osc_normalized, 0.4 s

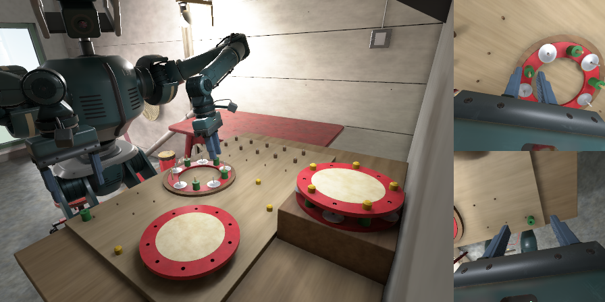R 330 -211 115, 0 0 -100, 0 -100 0, 74. L 371 167 63, 16 5 -98, 34 -94 1, 28. Base. Camera 869 -348 376, -60 69 -40, 77 64 -5

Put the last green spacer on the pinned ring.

[-0.165, -0.002, -0.195, -0.003, -0.003, 0.001, 0.38, 0.013, 0.316, 0.165, -0.024, 0.065, -0.002, 0.50, 0.000, 0.000, 0.000]
